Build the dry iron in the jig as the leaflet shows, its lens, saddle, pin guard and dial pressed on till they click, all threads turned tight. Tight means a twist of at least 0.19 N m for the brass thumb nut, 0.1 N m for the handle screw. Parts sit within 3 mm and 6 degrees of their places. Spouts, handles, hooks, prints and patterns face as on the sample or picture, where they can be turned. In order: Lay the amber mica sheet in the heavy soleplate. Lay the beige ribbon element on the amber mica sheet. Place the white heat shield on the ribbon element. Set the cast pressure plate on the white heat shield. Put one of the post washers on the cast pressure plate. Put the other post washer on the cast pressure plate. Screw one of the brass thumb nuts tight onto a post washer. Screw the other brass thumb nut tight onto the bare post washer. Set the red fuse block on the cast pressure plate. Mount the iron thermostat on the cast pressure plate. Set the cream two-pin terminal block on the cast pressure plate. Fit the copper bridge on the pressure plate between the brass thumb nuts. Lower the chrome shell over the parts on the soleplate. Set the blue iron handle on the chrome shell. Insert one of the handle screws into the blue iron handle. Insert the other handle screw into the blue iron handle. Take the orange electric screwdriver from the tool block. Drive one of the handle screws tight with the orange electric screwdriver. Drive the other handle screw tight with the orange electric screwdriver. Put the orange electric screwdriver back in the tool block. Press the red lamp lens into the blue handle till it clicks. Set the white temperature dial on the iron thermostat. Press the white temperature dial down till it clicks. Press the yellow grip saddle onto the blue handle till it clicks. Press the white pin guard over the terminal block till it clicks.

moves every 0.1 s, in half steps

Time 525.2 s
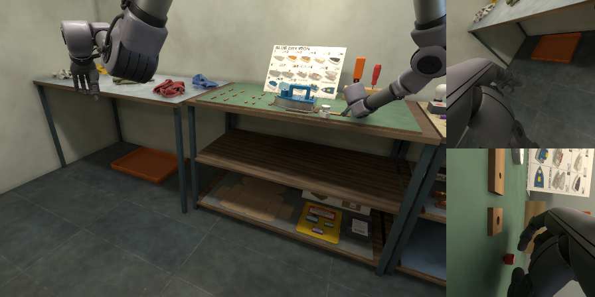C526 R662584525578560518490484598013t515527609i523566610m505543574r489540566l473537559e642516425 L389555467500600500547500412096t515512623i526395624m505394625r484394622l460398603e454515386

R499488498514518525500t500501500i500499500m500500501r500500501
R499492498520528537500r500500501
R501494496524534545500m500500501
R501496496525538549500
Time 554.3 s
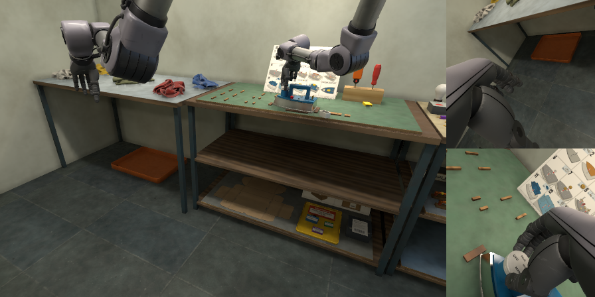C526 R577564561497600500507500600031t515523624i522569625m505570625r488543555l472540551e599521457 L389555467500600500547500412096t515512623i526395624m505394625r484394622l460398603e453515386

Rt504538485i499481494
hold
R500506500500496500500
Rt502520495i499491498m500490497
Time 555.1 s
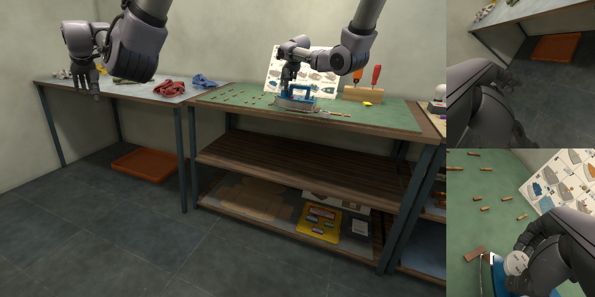C526 R577565561497600500505500600035t515521624i523570625m505572625r488543555l472540551e599521457 L389555467500600500547500412096t515512623i526395624m505394625r484394622l460398603e453515386

Ri500501500m500501500
Rt500496500i500505500m500505500
Rt500492500i501509500m500509500r500498505l500499504
R501500498t500494501r500499505
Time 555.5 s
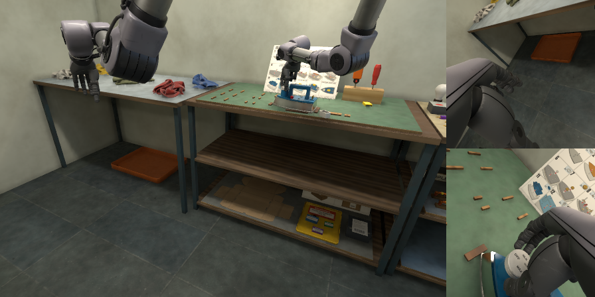C526 R577565561497600500505500600047t515516624i523577625m505578625r488542558l472539553e599521457 L389555467500600500547500412096t515512623i526395624m505394625r484394622l460398603e453515386

Rt500498500i500503500m500502500r500499505l500499505
R500494500r500499505l500499505
R500484500r500499505
R499476502i500499500m500499500r500499504l500499503
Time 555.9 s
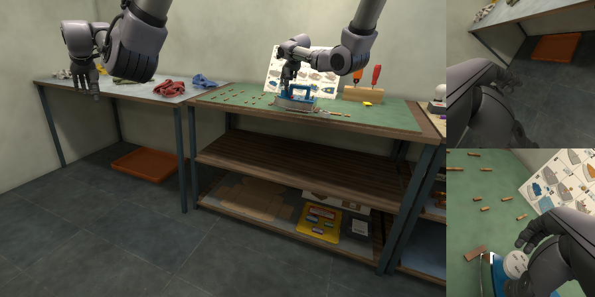C526 R577563560497600500505500600048t515515624i523578625m505579625r489541564l473538558e599521457 L389555467500600500547500412096t515512623i526395624m505394625r484394622l460398603e453515386

R499474502
R500480500499500498500
R500490500499502496500
R501498498499504496500
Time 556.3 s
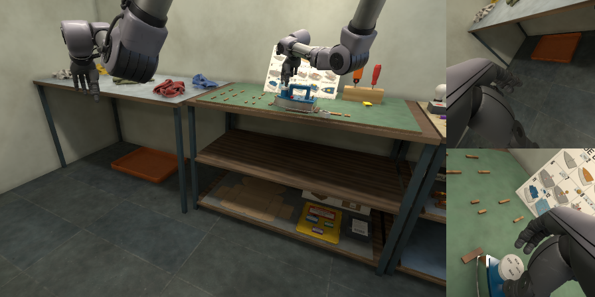C526 R577560560499600500506500600048t515515624i523578625m505578625r489540565l473538559e599521458 L389555467500600500547500412096t515512623i526395624m505394625r484394622l460398603e453515386

hold
R500500500
hold
Rt500503500i500497500m500496500
Rt500507500i499493500m500493500
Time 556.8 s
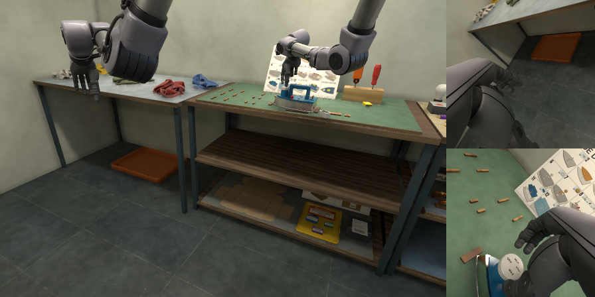C526 R577560560500600500507500600047t515516624i523577625m505577625r489540565l473538559e599521458 L389555467500600500547500412096t515512623i526395624m505394625r484394622l460398603e453515386

Rt500510500i499490500m500490500
Rt500511500i499489500m500489500
Rt500510500i499489500m500489500
Rt500509500i500495500m500495500
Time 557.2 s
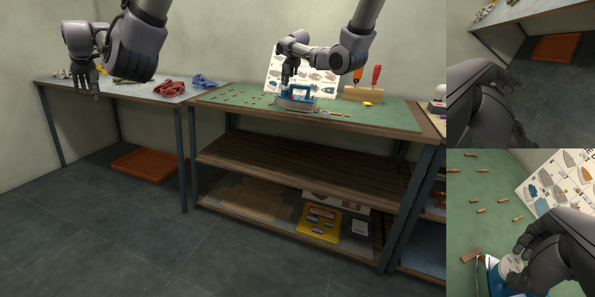C526 R577560560500600500507500600022t515528624i522565625m505565626r489540565l473538559e598521458 L389555467500600500547500412096t515512623i526395624m505394625r484394622l460398603e453515386

Rt500503500i500496500m500496500
Rt500503500
Rt501503499i500496499m500496499
Rt502516495i499490497m500491496r500500498l500500498
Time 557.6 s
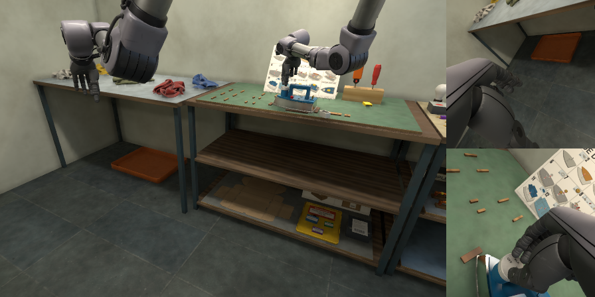C526 R577560560500600500507500600013t515533624i522560625m505560625r489540565l473538559e598521458 L389555467500600500547500412096t515512623i526395624m505394625r484394622l460398603e453515386

Rt500501500i500500501m500499500r500500501l500500501
Rt500507498i500497499m500497499r500500499l500500499
Rt499492502i500505501m500505502r500500501l500500501
Rt499495502
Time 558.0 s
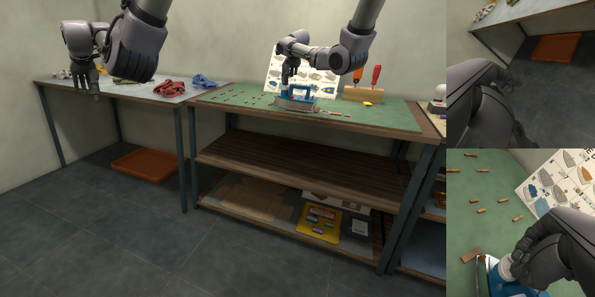C526 R577560560500600500507500600002t515539622i521557624m505557624r489540565l473538559e598521458 L389555467500600500547500412096t515512623i526395624m505394625r484394622l460398603e453515386

hold
R500502500
R500506500
R500510500
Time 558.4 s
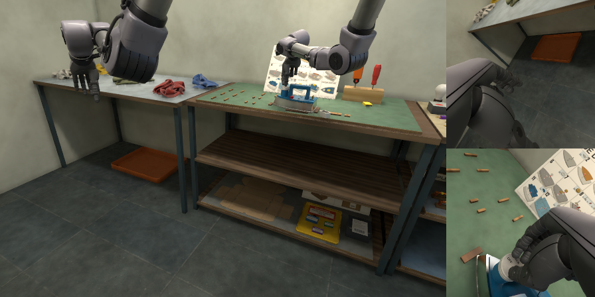C526 R577560560500600500507500600012t515533625i522560625m505560625r489540566l473538559e598521458 L389555467500600500547500412096t515512623i526395624m505394625r484394622l460398603e453515386

R500512500
R500514500
R500518500
R501524498t501501499
